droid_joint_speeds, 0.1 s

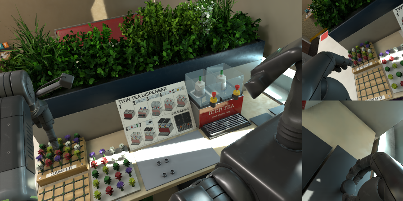R joints 109 106 -133 77 109 -29 -28, 282 -692 860, 0 0 -100, 98 -21 0, 23, tips 15 26 124, 24 65 125, 7 64 125, -10 41 57, -22 41 52. L joints 10 114 20 93 111 -80 12, 376 461 1315, 0 0 -100, -100 0 0, 96, tips 15 12 123, 21 -106 124, 4 -106 125, -13 -107 122, -28 -104 102. Torso joints 344. Base. Camera -143 393 1670, 74 -36 -56, -51 -85 -13

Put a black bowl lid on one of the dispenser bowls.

[-0.23, -0.01, 0.85, 0.20, -0.36, -0.68, 0.40, 0.91, 0.010, 0.015, 0.000, 0.002, -0.009, 0.006, 0.000, 0.000, 0.000, 0.000, 0.000, 0.000, -0.004, 0.012, -0.012, -0.01, 0.01, 0.00, 0.00, 0.00, 0.00, 0.00, 0.00, 0.000, 0.000, 0.000, 0.000, 0.000, 0.000, 0.000, 0.000, 0.000, 0.000, 0.000, 0.000, 0.000, 0.000, 0.000, 0.000, 0.000, 0.000, 0.00]
